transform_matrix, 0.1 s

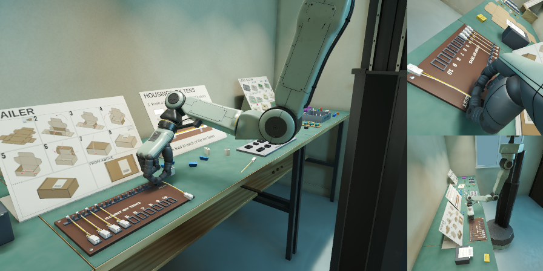R 511 -139 801, -5 6 -100, 73 68 1, 0, tips 24 49 129, 27 63 130, 8 54 76, -13 52 68. Base. Camera 427 632 1157, -7 -96 -26, -100 8 -2
matrix: -0.679 0.733 -0.048 0.511 0.730 0.680 0.061 -0.139 0.077 0.006 -0.997 0.801; gripper: 0.000; thumb: 0.024 0.049 0.129; index: 0.027 0.063 0.130; middle: 0.008 0.054 0.076; ring: -0.013 0.052 0.068
base: 0.000 0.000 0.000

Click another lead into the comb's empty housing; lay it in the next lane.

matrix: -0.677 0.735 -0.046 0.510 0.732 0.679 0.060 -0.137 0.075 0.007 -0.997 0.801; thumb: 0.026 0.060 0.121; index: 0.027 0.053 0.124; middle: 0.008 0.054 0.075; ring: -0.013 0.051 0.068
base: 0.000 0.000 -0.001
